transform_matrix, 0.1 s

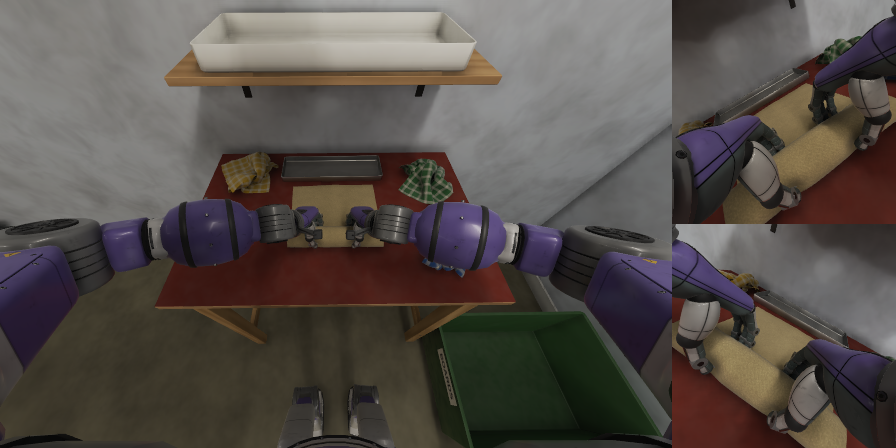R 452 -49 18, -2 18 -98, 99 15 1, 49, tips 15 15 124, 21 79 125, 4 79 125, -13 75 122. L 452 56 18, -3 -18 -98, -99 15 0, 48, tips 15 -15 124, 21 -79 125, 4 -78 125, -12 -74 122. Base. Head 0 54. Camera 97 0 568, 58 0 -81, 0 -100 0
right matrix: -0.150 0.988 -0.019 0.452 0.972 0.151 0.180 -0.049 0.181 0.009 -0.983 0.018; gripper: 0.049; thumb: 0.015 0.015 0.124; index: 0.021 0.079 0.125; middle: 0.004 0.079 0.125; ring: -0.013 0.075 0.122
left matrix: -0.147 -0.989 -0.025 0.452 -0.973 0.149 -0.177 0.056 0.179 -0.001 -0.984 0.018; gripper: 0.048; thumb: 0.015 -0.015 0.124; index: 0.021 -0.079 0.125; middle: 0.004 -0.078 0.125; ring: -0.012 -0.074 0.122
base: 0.000 0.000 0.000
head: -0.001 0.949

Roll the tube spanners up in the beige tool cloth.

right matrix: -0.145 0.988 -0.045 0.452 0.972 0.151 0.181 -0.049 0.185 -0.018 -0.983 0.018; gripper: 0.034; thumb: 0.015 0.023 0.123; index: 0.021 0.072 0.124; middle: 0.004 0.077 0.125; ring: -0.013 0.074 0.121
left matrix: -0.143 -0.989 -0.047 0.452 -0.973 0.149 -0.177 0.056 0.182 0.020 -0.983 0.019; gripper: 0.033; thumb: 0.015 -0.023 0.123; index: 0.021 -0.074 0.125; middle: 0.004 -0.075 0.125; ring: -0.012 -0.072 0.121
head: -0.002 0.947
